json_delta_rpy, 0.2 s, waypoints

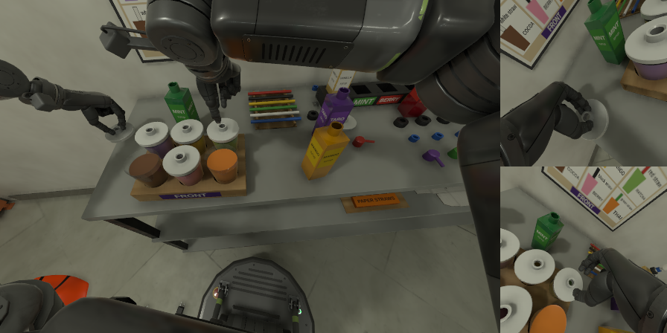R 476 154 180, 0 0 -100, 99 17 0, 37, tips 15 20 124, 24 73 126, 6 73 125, -10 40 66, -22 39 60. L 486 508 74, 0 0 -100, -92 38 0, 16, tips 14 -24 124, 24 -54 126, 6 -56 125, -9 -40 59, -21 -41 54. Base. Head 10 45. Camera 168 18 428, 54 12 -83, 17 -98 -3

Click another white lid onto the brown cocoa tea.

{"right": {"position": {"x": -0.1, "y": -0.1, "z": 0.0}, "thumb": {"thumb_x": 0.0, "thumb_y": 0.2, "thumb_z": 0.0}, "index": {"index_x": 0.0, "index_y": -0.1, "index_z": 0.0}, "middle": {"middle_x": 0.0, "middle_y": 0.5, "middle_z": 0.0}, "ring": {"ring_x": 0.0, "ring_y": 0.0, "ring_z": 0.1}, "little": {"little_x": 0.1, "little_y": 0.0, "little_z": 0.1}}, "left": {"position": {"x": -50.5, "y": -54.8, "z": 68.0}, "rotation": {"roll": -0.4, "pitch": -0.3, "yaw": -13.3}, "grip": 0.01, "thumb": {"thumb_x": 1.7, "thumb_y": -18.3, "thumb_z": -4.4}, "index": {"index_x": -2.2, "index_y": 9.6, "index_z": -3.8}, "middle": {"middle_x": -0.2, "middle_y": 8.0, "middle_z": -3.9}, "ring": {"ring_x": -1.0, "ring_y": -1.5, "ring_z": -3.1}, "little": {"little_x": -0.1, "little_y": -1.2, "little_z": -2.7}}, "base": {"forward": 0.0, "left": -0.1, "turn_left": 0.0}, "head": {"pan": -0.1, "tilt": 0.0}}
